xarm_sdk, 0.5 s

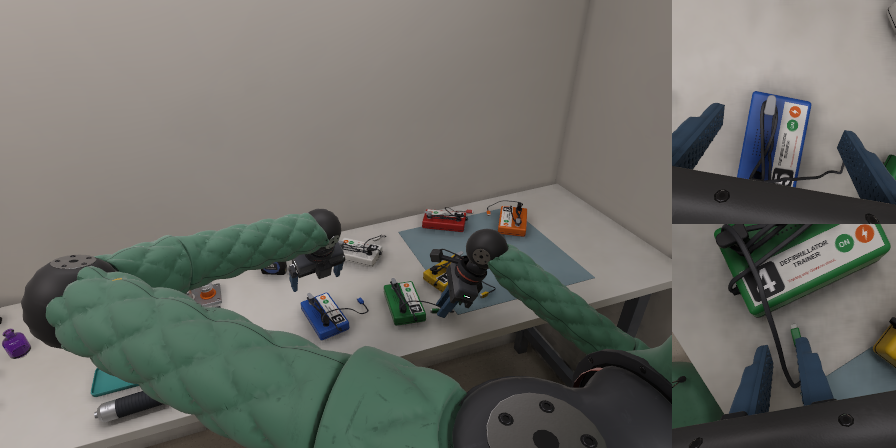R 708 -10 29, 21 37 -91, 93 -36 7, 22. L 828 274 114, 38 6 -92, 15 -99 0, 102. Camera -66 406 845, 82 -18 -54, -26 -96 -8
right.set_servo_cartesian([708.1, -10.5, 28.9, 175.6, -24.5, 70.7])
right.set_gripper_position(171)
left.set_servo_cartesian([827.6, 274.2, 113.9, -180.0, -22.7, 8.8])
left.set_gripper_position(792)

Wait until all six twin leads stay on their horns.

right.set_servo_cartesian([708.0, -10.2, 28.5, 175.7, -24.4, 70.6])
right.set_gripper_position(1)
left.set_servo_cartesian([827.6, 274.6, 113.8, -180.0, -22.7, 8.8])
